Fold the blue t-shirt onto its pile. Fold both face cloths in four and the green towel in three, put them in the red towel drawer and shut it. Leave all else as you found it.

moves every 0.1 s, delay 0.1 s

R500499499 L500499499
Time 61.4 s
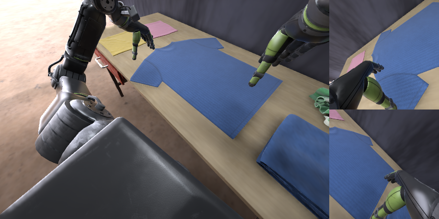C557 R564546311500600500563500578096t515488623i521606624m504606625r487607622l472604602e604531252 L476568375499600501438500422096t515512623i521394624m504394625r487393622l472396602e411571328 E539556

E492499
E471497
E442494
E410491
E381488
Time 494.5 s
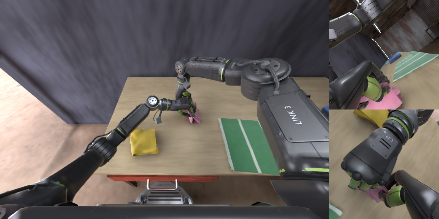C549 R534618366567574500426567500004t520540623i523561626m504557626r488552622l472554609e564543313 L533616341567574501426567500003t515470623i522452625m503451627r487452623l473451610e436610289 E500549

R481508499 L481509499500500502500
R481508499500500502500 L481509499500500503500
R481508499500500503500 L481508499500500503500
R481508499500500505500 L481508499500500504500
R482507499500500505500 L481507498500500505500
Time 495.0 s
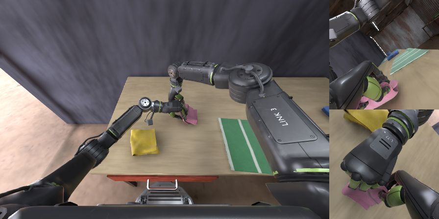C549 R524622366563578500422563501004t520540623i523561626m504557626r488552622l472554609e558548314 L524621342563577501423563500003t515470623i522452625m503451627r487452623l473451610e429610287 E500549

R481507498500499506500 L481507498500500506500
R481506498501499506500 L481507499500500506500
R482506499500500505500 L482506499500500505500
R481507499500500505500 L481506499500500505500
R480507499500500506500i497479492e488506499 L481507499500500506500
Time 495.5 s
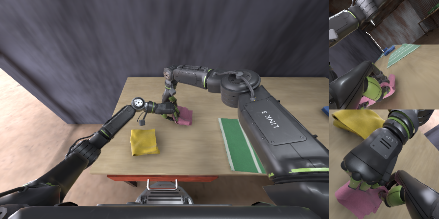C549 R513627366555584500416555500004t520541623i523561626m504558626r488552622l472554609e553553314 L513626341555583501417555500003t515470624i522453625m503451627r487452622l473451610e421608285 E500549

R481506499500500506500e488506499 L481506499500500506500
R481504499501500505500m501488495r500499500 L481505499500500505500
R481505498501500505500t500528486l500499500 L481505499500500505500
R480504499500500504500e486515497 L480504499500500504500
R481503499500500504500i497478491e486518498 L480503499500500504500
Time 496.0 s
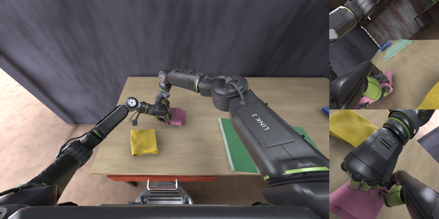C549 R502631366547588500412547500003t520541623i522562626m505557626r488551622l472553609e547557313 L502629341547588501412547500003t515471624i522453625m503451626r487452622l473451610e415606284 E500549

R483502498500500503500e487513497 L482503499500500503500
R486501499500500502500e486511496 L486502499500500503500
R489500500501500502500e489509497 L490501498
R493501499501500502500e493507499 L493501498500500502500
L497500498
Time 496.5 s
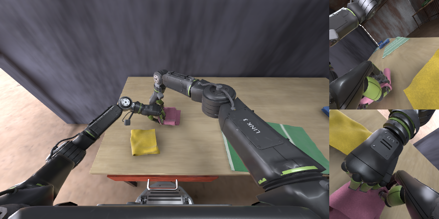C549 R494632365543590500410543500003t519541623i518562626m505557626r488551622l472553609e542563312 L494631342543590501410543500003t514471624i522453625m503451626r487452622l473451610e411605283 E500549

hold
hold
hold
Ri502478492
Rt500522490i502481493m500492496r500502500l500503500 Lt504472489i498512494m501507495r500498500l499497500
Rt497504498i501494497m499502498r499510500l499507500 Lt502486496i499495500m501494498r500490500l498490501
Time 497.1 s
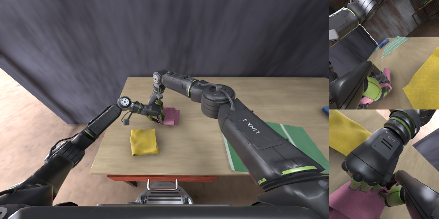C549 R494632366543590501410543500004t520541623i521562626m504558627r488552622l472554609e542563312 L494631341543590501410543500004t514471624i520452625m503450626r487451622l472449610e410605283 E500549

Rt495487501i500505499m499510499r500514500l500514500 Lt501501500i500482501m501483499r500479502l499484501
Rt495482502i500508499m500511499r500516500l500516500 Lt501506501i501483501r500485500l500485500
Rt495482501i500508499m500510499 L501499499t501509501i501483499m501486499r501493499
Rt498490501i500505500m500505500l501506500 Lt500506501i501491500m500493500r501496498l501494499
Rt500498500i500501500m500501500 Lt500501500i500497500m500497500r500496499l501495499
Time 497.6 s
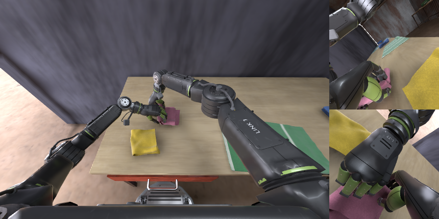C549 R494632366543590501410543500034t514522624i521571625m504571625r487570622l472571609e542563312 L494631341543590501410543500030t515476624i521430625m504431625r488434622l472432610e410605283 E500549

hold
Lt500499500l500498500
Rt500501500 Li500501500
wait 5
R502498498 L502499499
hold
R502499499
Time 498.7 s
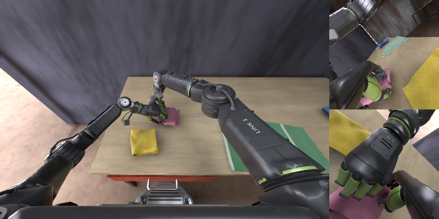C549 R495632365543590501410543500032t515523624i521570625m504570625r487570622l473572609e543562312 L494631341543590501410543500030t515476624i521431625m504431625r487431621l473428609e410605283 E500549

hold
R501499498
hold
R499497499 L498497499
R495494499500500501500 L495495499
R491490499499500503500e492504497 L490491499500500501500
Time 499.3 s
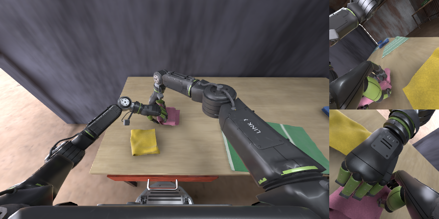C549 R493631366542591501409542500032t515523624i521570625m504570625r487570622l473572609e541562312 L493630341543590501410543500030t515476624i521431625m504431625r487431621l473428609e409605282 E500549

R489487499499500504500 L486488499499500502500
R489485499500500506500 L484485498499500504500
R490480500500501509500 L484483497500501506500
R494478500500502512500 L484481496500501508500
R499478500500502514500 L485481495500500510500
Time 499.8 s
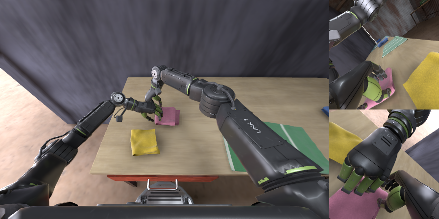C549 R487622366529596499404529501032t515523624i521570625m504570625r487570622l473572609e544562313 L484622340535594500406535500029t515476624i521431625m504431625r487431621l473428609e403599283 E500549

R505478499500502514500 L485482494500500510500e487481505
R510479497501503512500 L483483493500500509500
R516481495501504508500 L480485492500500507500
R521483493500504506500 L477487491500499506500
R525484492500504505500e537494496 L475487491499499505500
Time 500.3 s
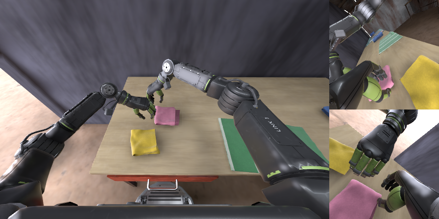C549 R491613365511599500401511507032t515523624i521570625m504570625r487570622l473572609e564561313 L474615337521598500402521499029t515476624i521431625m504431625r487431621l473428609e395590282 E500549

R527484491500504504500 L475487490499499505500
R527484492500504504500 L476488490500499505500
R527485491499504505500 L475489490500499505500
R528487490499504505500 L475489491500499504500
R528488489500504504500 L476490491500499504500
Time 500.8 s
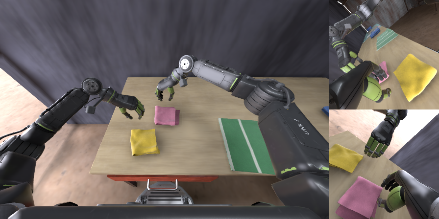C549 R505605361502600500401502514032t515523624i521570625m504570625r487570622l473572609e584559308 L459609332512599500401512497029t515476624i521431625m504431625r487431621l473428609e386584276 E500549

R527491488500502503500 L478493492
R527493486500501503500 L479494493499499501500
R527496484499500503500 L479495494499498500500
R527496484e525500484 L479497494
R527496484500500502500e525498483 L480497494500499500500
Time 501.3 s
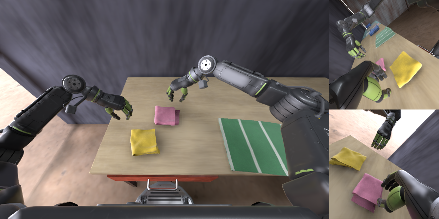C549 R519601354496600500402496517032t515523624i521570625m504570625r487570622l473572609e600560300 L446606328509600500401509494029t515476624i521431625m504431625r487431621l473428609e379580269 E500549

R527497484500500503500e525500481 L480497494500498501500
R525498485499500503500 L481497494
R521496487 L484496495500499500500
R516498490499500501500 L488498496
R512498493500499501500 L491498498500499500500
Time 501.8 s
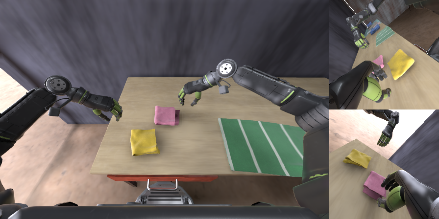C549 R532600347492600500402493518032t515523624i521570625m504570625r487570622l473572609e611560291 L436605326509600500401509492029t515476624i521431625m504431625r487431621l473428609e375576263 E500549

R508499495500499501500 L495498498
hold
L500499499
hold
hold
hold
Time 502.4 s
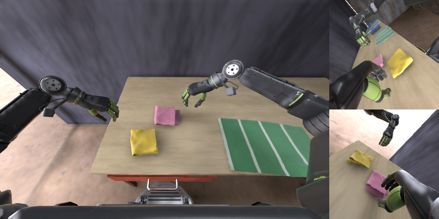C549 R534600345491600499402491517032t515523624i521570625m504570625r487570622l473572609e612560289 L434605325509600500401509491029t515476624i521431625m504431625r487431621l473428609e375576262 E500549

hold
R500499500
hold
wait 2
B500498500
B499492500
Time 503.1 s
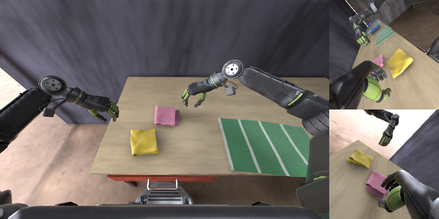C549 R534600345491600499402492517032t515523624i521570625m504570625r487570622l473572609e612560290 L435605325509600500401509491029t515476624i521431625m504431625r487431621l473428609e375576262 E500549

B497485500
B496477500
B496470500
B495464500
B493458500
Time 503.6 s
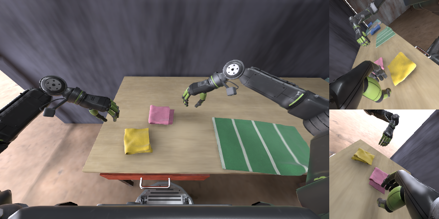C549 R535600345491600499402491517032t515523624i521570625m504570625r487570622l473572609e613561289 L435605325509600500401509491029t515476624i521431625m504431625r487431621l473428609e375576262 E500549

B492453500
B492448500
B492443500
B491439501
B490436501
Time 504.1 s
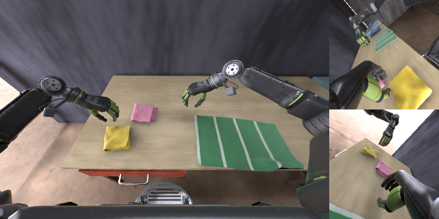C549 R535600345491600499402492517032t515523624i521570625m504570625r487570622l473572609e613560289 L435605325509600500401509491029t515476624i521431625m504431625r487431621l473428609e375576262 E500549

B490434500
B490432500
B489432500
B489432500
B490432500
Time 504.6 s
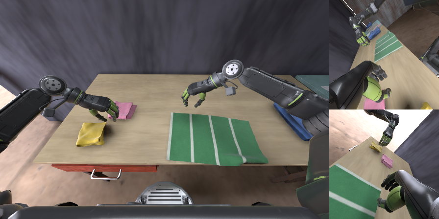C549 R534600345491600499402491517032t515523624i521570625m504570625r487570622l473572609e612560290 L434605325509600500401509491029t515476624i521431625m504431625r487431621l473428609e375576262 E500549

B490434500
B490436500
B491439500
B491443500
R499499499 B492448500
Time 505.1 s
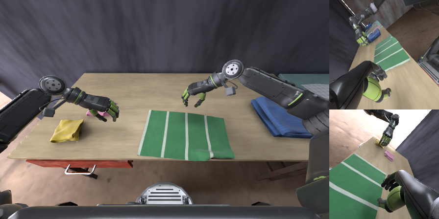C549 R534600346491600499402491517032t515523624i521570625m504570625r487570622l473572609e611560290 L434605325509600500401509491029t515476624i521431625m504431625r487431621l473428609e374576262 E500549

B493452501
B493458501
B494464500
B495470500
B497477500
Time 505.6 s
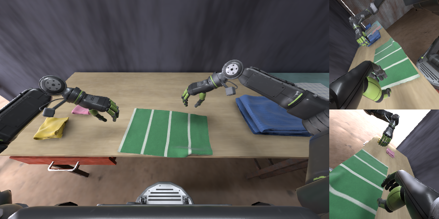C549 R534600346491600499402491517032t515523624i521570625m504570625r487570622l473572609e611561290 L434605326509600500401509491029t515476624i521431625m504431625r487431621l473428609e374576262 E500549

B498484500
B499492500
hold
hold
hold
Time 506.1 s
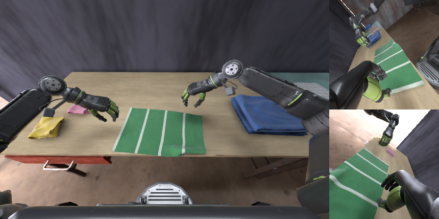C549 R534600345491600499402491517032t515523624i521570625m504570625r487570622l473572609e612560290 L434605325509600500401509491029t515476624i521431625m504431625r487431621l473428609e374576262 E500549

hold
hold
R501500497t500495500i500505500m500505500r500506500l500506500 L506499502t500505500i500495500m500495500r500495500l500495500
R500501494t500486500i500514500m500514500r500512500l500515500 L510499505500501501500t500515500i500484500m500485500r500487500l500487500
R499502492500500499500r500512500 L514500508r500487500
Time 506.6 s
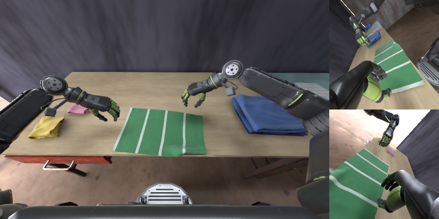C549 R534600344491600499402492517049t515515624i521579625m504579625r487579622l473583610e612561289 L437605327508600500401508492048t515485625i521421626m504421625r487422622l473419610e376577264 E500549

R499502490t500491500r500509499 L518500511500502501500t500510500m500491500r500490500
R498503487500499498500m500503500 L524500514500502502500l500496500
R498504485500499498500 L528500516501502502500
R498504484 L529501517501503502500
R498504484501500499500 L528501517500503502500
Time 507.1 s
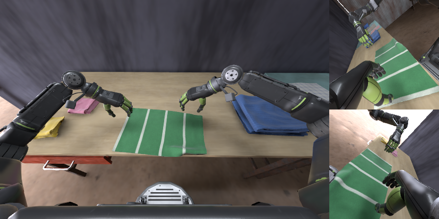C549 R533603337494600500401494516060t515509624i521584625m504585625r487585621l473587609e614561287 L450606336505600499400505496060t515491624i521415625m504416625r487415622l473413610e385581278 E500549

R498504484501499498500 L528500517500502502500
R498504485500499498500 L528500517501502502500
R498505485500499498500 L528501517501503501500
R498505484 L528501517501503501500
R497504484500500498500 L528501516501502502500
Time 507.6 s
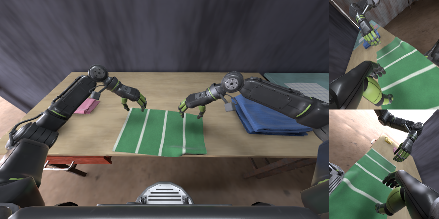C549 R532606330497600500401497514060t515509624i521584625m504585625r487585621l473587609e616561284 L464607346502600499400502501060t515491624i521415625m504416625r487415622l473413610e399583291 E500549

R496505485 L529501515501502502500
R495506486500499499500 L529503512501502501500
R494507487 L529505510501502501500
R491508488e498501502 L529507507500502501500
R489510488e496501504 L530508504500502500500
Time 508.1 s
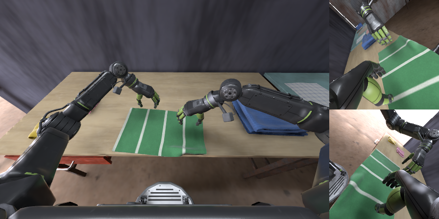C549 R529610323499600500401499514060t515509624i521584625m504585625r487585621l473587609e617562283 L479610353499600499400499505060t515491624i521415625m504416625r487415622l473413610e413582301 E500549

R489510488 L531509502501502499500
R488510488500499500500 L531510502501502500500
R488510489 L531510502500502500500
R488511489 L531509502500502500500
R488511489 L530509502501502500500
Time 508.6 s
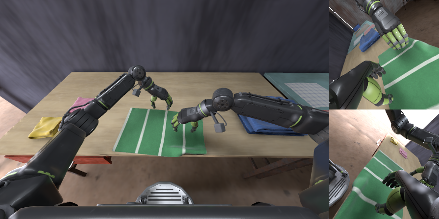C549 R522617316500600500401500513060t515509624i521584625m504585625r487585621l473587609e614565285 L498616355499600499400499509060t515491624i521415625m504416625r487415622l473413610e427584305 E500549

R488510489 L530509501501502499500
R488512489 L530511501501502499500
R489514490 L528513501500502500500
R490516492500499500500 L525516501
R491519493 L522519500
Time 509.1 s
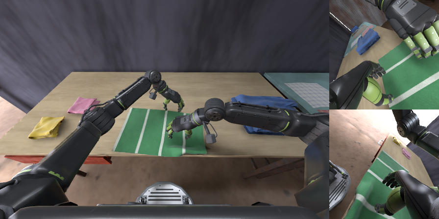C549 R516624312500600500401500512060t515509624i521584625m504585625r487585621l473587609e611569288 L513623356499600500401499512060t515491624i521415625m504416625r487415622l473413610e441584307 E500549

R493520495 L516520499e515503499
R494519496 L512518499
R495514498 L508513499
R497510499 L506509498
R498505499 L502505498
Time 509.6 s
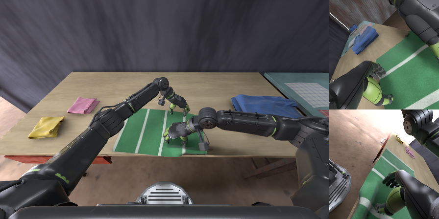C549 R514633311500600500401500512060t515509624i521584625m504585625r487585621l473587609e609574289 L520632357500600500401500512060t515491624i521415625m504416625r487415622l473413610e448586306 E500549

L500501499
L499499499
hold
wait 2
R498499499 L498498499
L497498499
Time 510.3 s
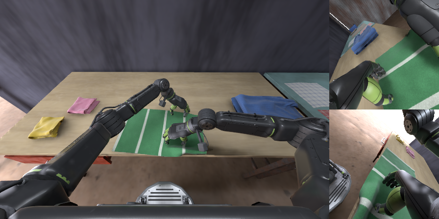C549 R514634311500600500401500512060t515509624i521584625m504585625r487585621l473587609e608575289 L519632357500600500401500512060t515491624i521415625m504416625r487415622l473413610e448586306 E500549

R498499500
hold
R499498499 L499499499
hold
R499500499 L499500499
